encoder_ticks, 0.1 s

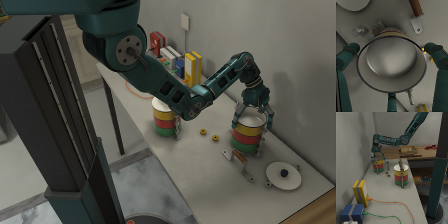R joints -43 30 76 -37 -91 -115, 479 282 141, -1 0 -100, -88 47 1, 135, tips 0 -77 153, 66 38 153, -64 37 154. Torso joints 836. Base. Camera 231 -504 860, -7 75 -66, 100 6 -4
1559,2392,2912,1623,1011,739,135,0,-77,153,66,38,153,-64,37,154,836,0,0,2048

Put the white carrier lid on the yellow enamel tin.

1559,2393,2922,1623,1002,733,136,0,-77,153,66,38,153,-66,38,153,836,0,0,2048
